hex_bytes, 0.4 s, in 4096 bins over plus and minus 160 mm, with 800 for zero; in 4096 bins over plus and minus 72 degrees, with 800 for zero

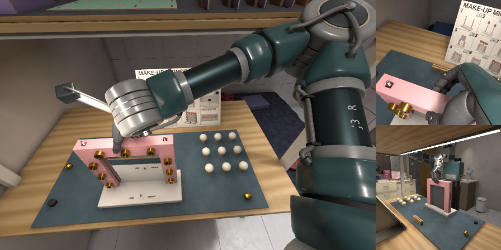R -188 328 261, -45 88 -15, -7 13 99, 29, tips 15 23 124, 23 66 126, 7 67 125, -10 43 56, -22 42 51. Base. Head -17 45. Camera 593, 0 71 71, 100 0 0

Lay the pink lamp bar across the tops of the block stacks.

7F680B80D800800800AAB7D66968678198D48388078DA84D800800800800800800800800800800800
